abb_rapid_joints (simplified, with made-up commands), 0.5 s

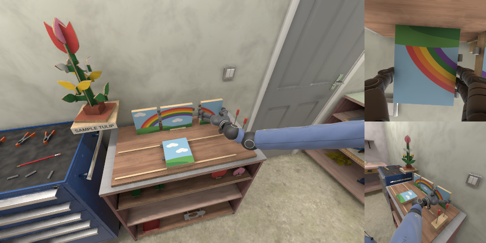R joints 77 61 -114 114 35 -45 -17, 905 -325 126, 98 8 -17, -8 100 0, 136, tips 0 -80 178, 15 79 179, -15 79 179. Torso joints 678. Base. Head -9 39. Camera 141 -21 687, 77 -11 -63, -15 -99 0
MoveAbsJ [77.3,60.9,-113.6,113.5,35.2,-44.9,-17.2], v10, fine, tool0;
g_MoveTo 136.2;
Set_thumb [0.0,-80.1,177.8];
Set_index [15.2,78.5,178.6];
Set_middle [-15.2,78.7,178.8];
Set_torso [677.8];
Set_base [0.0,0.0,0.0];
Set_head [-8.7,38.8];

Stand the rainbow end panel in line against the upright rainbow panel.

MoveAbsJ [77.2,61.4,-113.5,114.5,35.5,-45.1,-17.8], v10, fine, tool0;
g_MoveTo 147.6;
Set_thumb [0.0,-85.8,177.8];
Set_index [15.2,86.0,178.4];
Set_middle [-15.2,86.1,178.6];
